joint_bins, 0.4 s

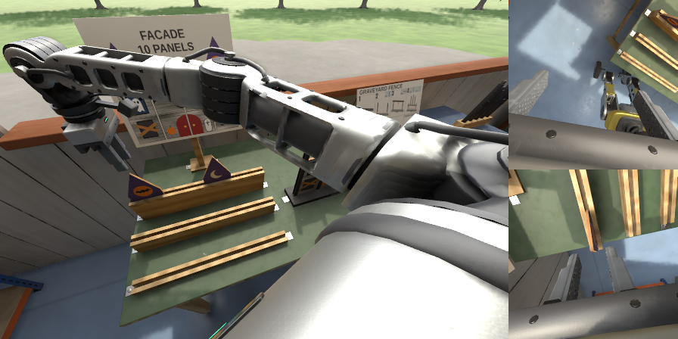R joints 91 -4 -82 47 -95 97 -20, 539 32 259, -1 0 -100, -95 32 1, 33. L joints 154 43 -126 71 -52 116 -157, 401 331 559, 0 0 -100, 0 -100 0, 110. Torso joints 476. Base. Head -37 47. Camera 104 -47 549, 55 -41 -73, -60 -80 0

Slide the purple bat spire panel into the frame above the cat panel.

126 113 126 103 126 123 118 76 128 128 128 128 128 128 128 255 128 128 128 128 128 128
